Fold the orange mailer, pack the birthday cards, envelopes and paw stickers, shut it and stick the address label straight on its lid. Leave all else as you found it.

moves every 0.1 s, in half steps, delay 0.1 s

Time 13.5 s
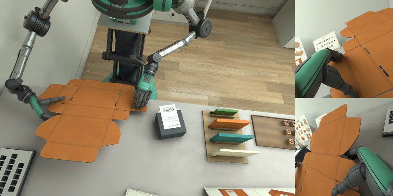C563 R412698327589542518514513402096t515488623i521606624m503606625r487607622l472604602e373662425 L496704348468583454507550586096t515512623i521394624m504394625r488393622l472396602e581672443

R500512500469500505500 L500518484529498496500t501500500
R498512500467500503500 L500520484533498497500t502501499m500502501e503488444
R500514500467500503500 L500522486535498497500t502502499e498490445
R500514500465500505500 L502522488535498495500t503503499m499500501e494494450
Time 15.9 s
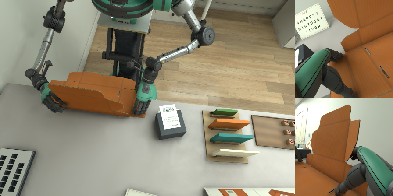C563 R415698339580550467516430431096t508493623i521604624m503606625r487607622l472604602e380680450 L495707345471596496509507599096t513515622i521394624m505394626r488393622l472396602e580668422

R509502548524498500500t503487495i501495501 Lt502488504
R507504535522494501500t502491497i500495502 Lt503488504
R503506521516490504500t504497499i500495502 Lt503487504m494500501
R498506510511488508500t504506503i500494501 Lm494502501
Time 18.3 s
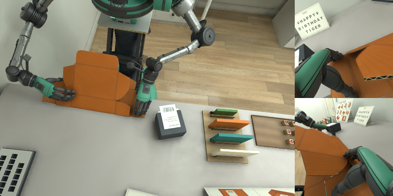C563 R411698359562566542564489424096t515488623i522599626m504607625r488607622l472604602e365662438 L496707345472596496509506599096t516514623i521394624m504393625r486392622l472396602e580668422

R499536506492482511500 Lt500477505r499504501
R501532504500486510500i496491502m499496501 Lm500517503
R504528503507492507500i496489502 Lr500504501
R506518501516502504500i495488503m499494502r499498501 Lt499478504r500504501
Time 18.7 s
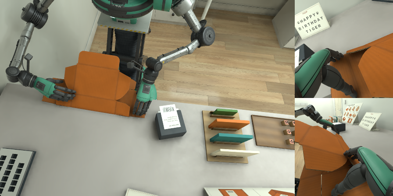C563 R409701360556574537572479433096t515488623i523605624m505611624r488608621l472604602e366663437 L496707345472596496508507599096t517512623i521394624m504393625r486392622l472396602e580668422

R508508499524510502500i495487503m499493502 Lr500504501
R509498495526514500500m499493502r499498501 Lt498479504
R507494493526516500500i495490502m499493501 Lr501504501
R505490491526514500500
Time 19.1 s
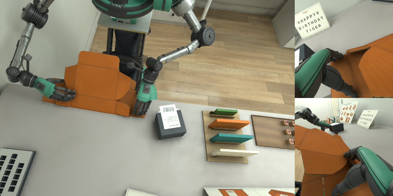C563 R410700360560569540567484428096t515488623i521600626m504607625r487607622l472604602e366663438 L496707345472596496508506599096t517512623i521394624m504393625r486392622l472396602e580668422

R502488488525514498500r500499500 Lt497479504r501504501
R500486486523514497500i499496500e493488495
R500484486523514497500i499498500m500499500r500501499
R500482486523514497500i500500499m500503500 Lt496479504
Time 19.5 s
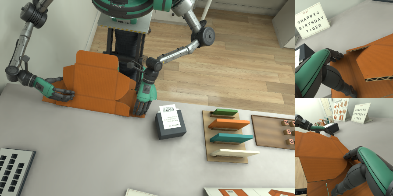C563 R411697359565562544559495420096t515488623i518594627m504603626r487605622l472604602e365661438 L496707344472596496508506600096t517512623i521394624m505394625r487393622l472396602e580668422

R500482484521514495500i500499500
R497482481515516494500
R495482479511518494500i501498501m500502499 Lt496479504m498516503
R493480479509520493500 Lr501503501
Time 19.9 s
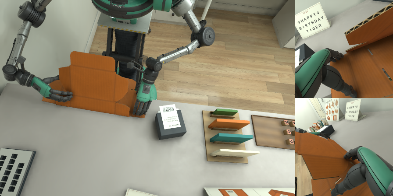C563 R411692356572553545551505414096t515488623i518595626m504605626r487607621l472604602e364660437 L496707344472596496507506600096t516512623i521394624m505394625r487394622l472396602e580668422

R492482476507522491500i502498501 Lt495479504
R492488474506524489500i502500500
R492498470502526486500i503501500
R493500469498526484500i502502499
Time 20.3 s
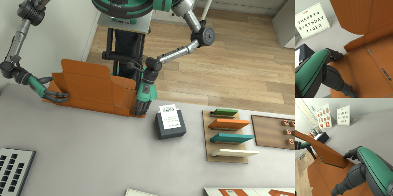C563 R410688352581547536537507407096t515488623i520595627m504607625r487607621l472604602e363660440 L495707344472596496507507600096t516512623i521394624m504394625r488395622l472396602e580668422

R492504462498526484500 Lr500501500
R486510435500526486500i500504499
R482518410500522488500i500507499 Lt495480503m499516503
R489516429499514492500i500508498 Lr499500500
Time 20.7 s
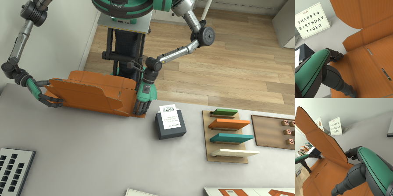C563 R409688346590539522522503403096t515488623i521597626m504607625r487607621l472604602e365663440 L495707345472596496507507600096t515512623i521394624m504394625r488395622l472396602e580668422

R497510467501506496500 Lr500499500
R499504492
Lr500499500
Lm500515502r500499500
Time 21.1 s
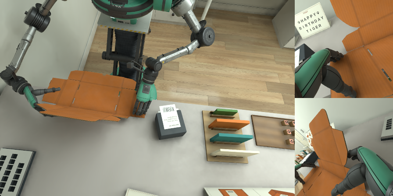C563 R407689335593534514514502401096t515488623i521602625m504607625r487607621l472604602e369665434 L495707344472596496507506600096t515511623i521394624m504394626r487394622l472396602e580668422

R497504493501500504500t500502501i499500500m500496500r501496500l500498501 Lt496482503
R477506494502504516500t500508501i500494499m500491500r501490500l500494503e480480509 Lt496483503
R456506497501508531500t500512501i500491499m500487500r500487500l500492504 Lt496484503
R444506497500510538500t500506502i500501500m500498501r500494500l500495502
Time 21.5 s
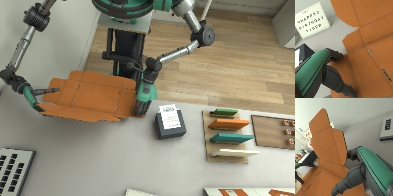C563 R406690335592536514514503401096t515489623i521600626m504604625r487604621l472603603e368663435 L495707344472596496507506600096t515510624i521394624m504394625r488393622l472396602e580668421

R444506497500510540500t500518503i500496502m500496501r500496500l500496502 Lt495484503
R449502502500510540500t500499500i500497500m500496500r500498500l500497501 Lt495485503
R454496507500506538500t500501498i500499499m500496500 Lm499514502
R465484515501502535500t500493497i500502498m500498499 L501544508506498499500t495486503
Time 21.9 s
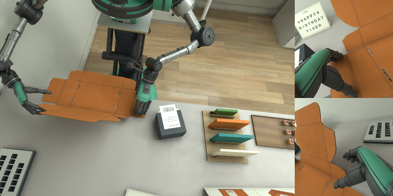C563 R393691336578562507505505400073t515505627i521592627m504595626r488594621l472595607e360656439 L495707344472596496507506600096t515510624i521394624m504395625r488393622l472396602e580668421

R472470522499498530500t500499499i500500499m500499500 L501544508506494499500
R481458529500492526500t500508501i500495501m500496500 L501544508508492499500t496487502m499513502
R487456530500490524500t501523500i500488501m500493500 L500538510506492499500
R493470519t500500499i500499500m500501500l501498501 L500506510t498488502m498513503
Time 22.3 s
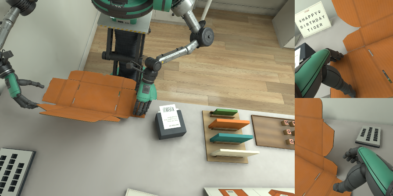C563 R386686341563578507504505400076t515502625i521592626m504592625r487593621l472594607e355648445 L495707344472596496504506600096t513510624i521394624m505394625r488393622l472396602e579669422

Rt500492499i500503499m500503500 L501474508t499489502
R500500498500498500500 L502468502t500495501m497512502
L500478500t503509499m499497499
Ri500501500l500501500 Lt504512498m501489498
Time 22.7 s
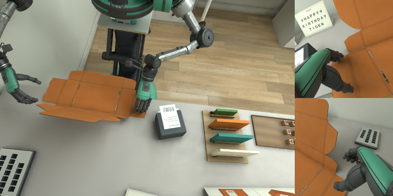C563 R385683343557582509507506400074t515503624i521591625m504592625r487593621l473592608e353644448 L496703345472596497502503600084t511499625i521394624m503406628r488393622l472396602e579669421

Lt503511498m501489498
R502502500l500502500 Lm501493498
hold
hold
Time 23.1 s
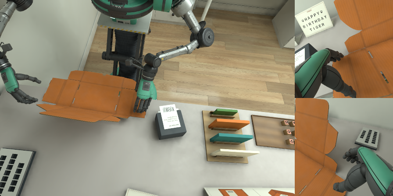C563 R385682343557582509507505400076t515501624i521592625m504592625r487593621l473593608e353644447 L496703346472596497502503600096t515511623i521394624m504395626r488393622l472396602e579669421

L500500498m500499500
hold
hold
L500502500
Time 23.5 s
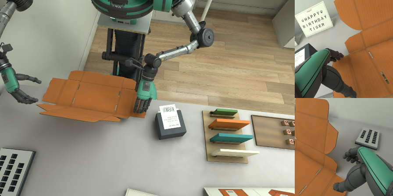C563 R385683343557582509507505400076t515501624i521592625m504592625r487593621l473592608e353644447 L496703345472596497502503600096t515512623i521394624m504393625r488393622l472396602e579669421

hold
B496500501
B484500505
B468499511
B453498516
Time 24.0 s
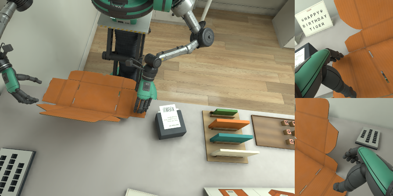C563 R386683343557582509508506400076t515501624i521592625m504592625r487593621l473592608e353644449 L496703346472596498502503600096t515512623i521394624m504393625r488393622l472396602e580669424

B445498518
B444498518
B452498516
B465499512
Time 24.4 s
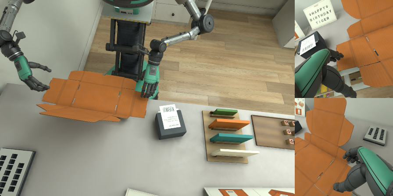C563 R394682362557582511513505401076t515501624i521592625m504592625r487593621l473592608e356644464 L504702370472596496497504600096t515512623i521394624m504393625r488393622l472396602e584669449

B482500506
hold
R500504492502500500500
hold
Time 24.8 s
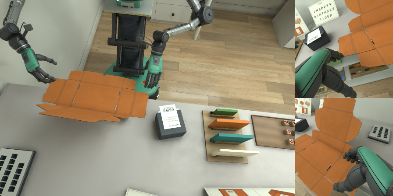C563 R398682370556582512515505401076t515501624i521592625m504592625r487593621l473592608e357644471 L508703380472596495494504600096t515512623i521394624m504393625r488393622l472396602e585669461

hold
L501496506500500500500
hold
hold
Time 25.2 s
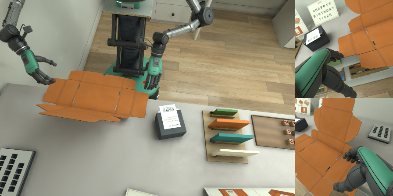C563 R398683369556582513515506401076t515501624i521592625m504592625r487593621l473592608e357644470 L507703379473596495494503600096t515512623i521394624m504393625r488393622l472396602e585669461

hold
hold
R500500500
R504500499498496501500 L495498503496502501500t500492501i500504501m500504500r500504500l500503502
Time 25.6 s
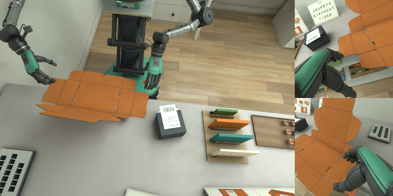C563 R398683369556582513515506401076t515501624i521592625m504592625r487593621l473592608e357644471 L507703379473596496494503600096t515512623i521394624m504393625r488393622l472396602e585669461

R520504492494484507500 L482498506485510503500t500486501i500509501m500510500r500510500l500507504
R537508484491474514500 L469496511476516505500t500492501i500512501m500512500r500511500l500509504
R544512479488470518500 L462496514470520505500t500494500i500507500m500511500r500511500l501509504
R544512479488468518500 L462496514468522507500t500496500i500505500m500505500r500504500l500502501
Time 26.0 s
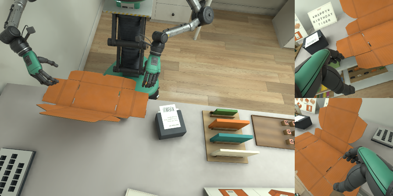C563 R401684368551585515524503403076t515501624i521592625m504592625r487593621l473592608e359646467 L504702380471595489500512599083t515501624i521404626m504403625r488402622l472402606e586669463

R543510481488468516500 L462496514468522507500i500501500m500500501r500504500l500502501
R543510481488468516500 L462496514470520505500t500488500i500506500m500502500
R543510481488468516500 L462496514470520505500t500499500i500501500m500502500r500501500
R543512483490468518500 L462496512470520507500i500501500
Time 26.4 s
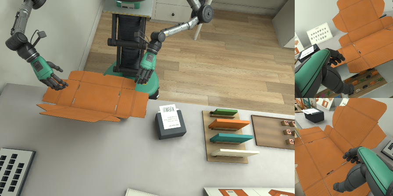C563 R409686364537591518545499411076t515501624i521592625m504592625r487593621l473592608e365650458 L496701382464589473513534593073t515495624i521409625m504407626r488408622l472407608e586670469

R543512483488470518500 L462496512470520507500t500505500
R543512481488470516500 L462496512470520507500
R543512481488468516500 L462496512470522507500
R543512483488468518500 L462496512470522505500
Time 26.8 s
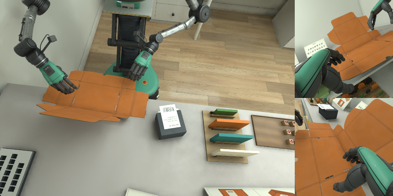C563 R418689360522596517564499423076t515501624i521592625m504592625r487593621l473592608e371651450 L488700384456580460524554581072t515497624i521410626m504409625r488408622l472407608e583674475

R543512483488468518500 L462496512470520505500
R543510483488468516500 L462498512470520507500
R543512483488468516500 L462498512470520507500
R540514485488470516500 L463498510470520507500
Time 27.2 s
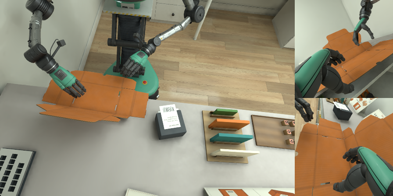C563 R426692356507599512580502440076t515501624i521592625m504592625r487593621l473592608e377652442 L480699386446568451532571563073t515497624i521410626m504409625r488408622l472407608e577679481

R537518484489472514500 L463506508472518506500
R529524488491476512500 L464520504476516505500
R518532492494484509500 L461540501485512503500
R509542496497492505500 L462548487491506502500
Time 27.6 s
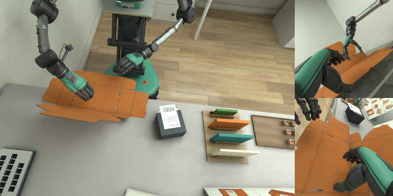C563 R433696353495600505590506457076t515501624i521592625m504592625r487593621l473592608e384652436 L472700388437556446536583543073t515497624i521410626m504409625r488408622l472407608e567685486

R500550500 L464534461
R496550501 L470516444
R496542499 L483504459
R500536498
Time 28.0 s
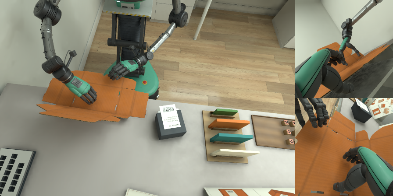C563 R434705353493600503592508461076t515501624i521592625m504592625r487593621l473592608e386654436 L464707381435553445536585539073t515497624i521410626m504409625r488408622l472407608e556689481

R502530500
R499538504e504504501
R497538503m500503501
Ri500502500m500504501
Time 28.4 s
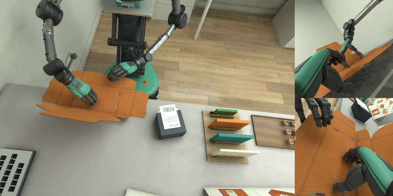C563 R434708352496600501592504460074t515501624i521590625m504589625r487593621l473592608e387656437 L464706380435553445536585539073t515497624i521410626m504409625r488408622l472407608e555689479

Ri500502500m500504501
Ri500503500m500505501
Rm500506501
Ri500504500
Rm500507501 L499502494
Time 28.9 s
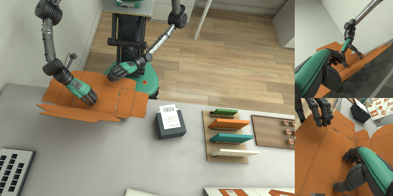C563 R434708352497600500592503460074t515501624i521591625m504590625r487593621l473592608e386655437 L464707380435553445536585539073t515497624i521410626m504409625r488408622l472407608e555689479

L500502492
Ri500504500m500508501
L499502494
Ri500504501m500508502
Ri500504501m500509502
